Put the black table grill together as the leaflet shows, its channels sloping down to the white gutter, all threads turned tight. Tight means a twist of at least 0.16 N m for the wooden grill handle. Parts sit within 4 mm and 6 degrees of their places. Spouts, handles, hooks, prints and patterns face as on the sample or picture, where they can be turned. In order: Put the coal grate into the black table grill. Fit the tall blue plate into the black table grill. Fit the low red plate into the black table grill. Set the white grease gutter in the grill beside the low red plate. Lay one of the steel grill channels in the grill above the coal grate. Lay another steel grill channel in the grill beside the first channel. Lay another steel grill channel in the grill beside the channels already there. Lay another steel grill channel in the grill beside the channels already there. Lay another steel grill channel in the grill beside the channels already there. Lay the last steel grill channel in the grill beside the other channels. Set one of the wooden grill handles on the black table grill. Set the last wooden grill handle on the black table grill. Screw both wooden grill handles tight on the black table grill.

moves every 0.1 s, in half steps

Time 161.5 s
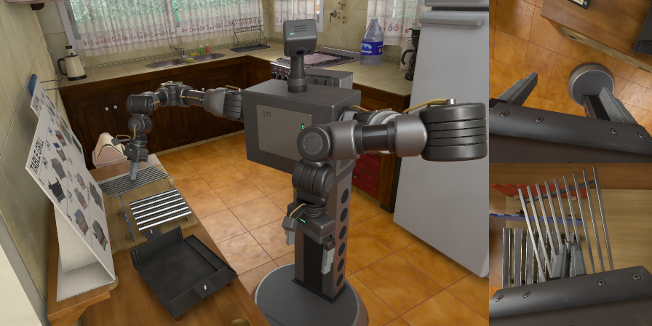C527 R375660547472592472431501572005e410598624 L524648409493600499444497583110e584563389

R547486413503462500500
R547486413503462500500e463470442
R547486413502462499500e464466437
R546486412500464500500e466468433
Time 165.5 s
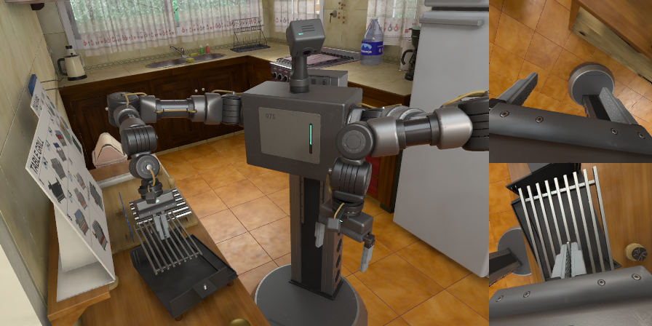C527 R427661450516594471414499448005e392583525 L543648407494600498432497573110e605563396

R535524458499478498500e518510448
R524518472499484498500e510512470
R511508489499492498500e505508486
Re502502496
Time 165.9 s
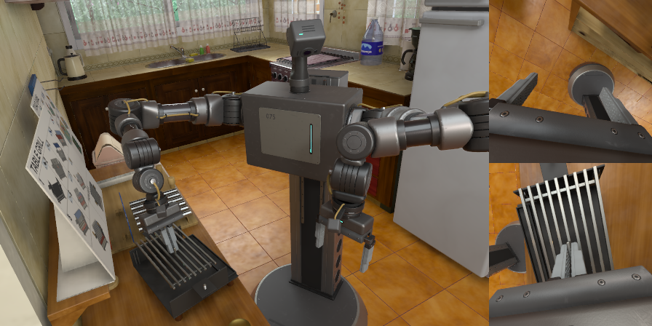C527 R433666443521594473422500438005e395585517 L543648407494600498432497573110e606563396

R500496503
hold
R501498502
R503514500
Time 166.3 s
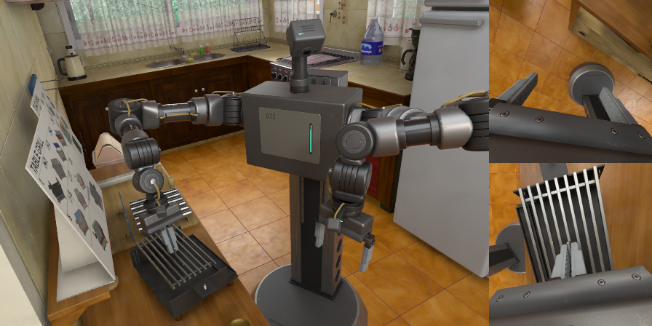C527 R433666443521594473422500438005e395586517 L543648407494600498432497573110e606563396

R504534499
R503548498
R502552499497500500500
R501544502
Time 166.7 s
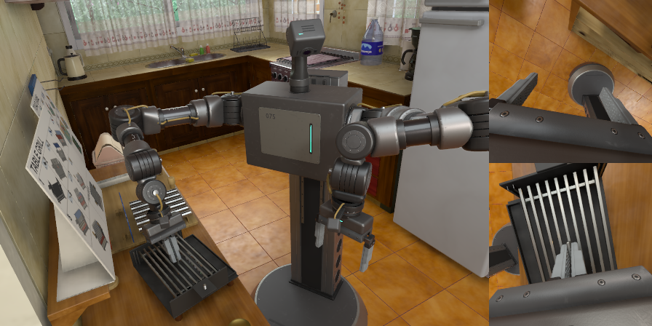C527 R434676443521594473422500438005e394592516 L543648407494600498432497573110e606563396

R500534503500500500500
R501522502e502510493 Le500500500
R501516502e502502496
R501508502
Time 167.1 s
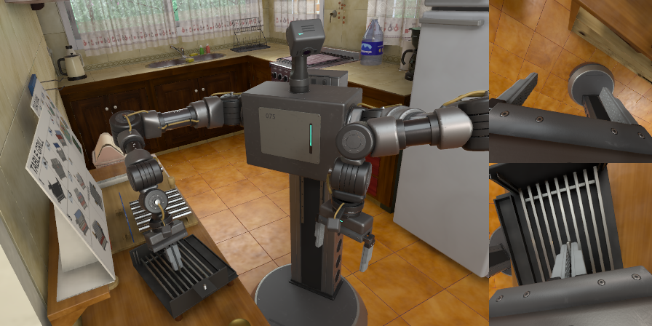C527 R434682443521594473422500438005e395595515 L543648407494600498432497573110e606563396

hold
hold
hold
hold
R500498500500500500520
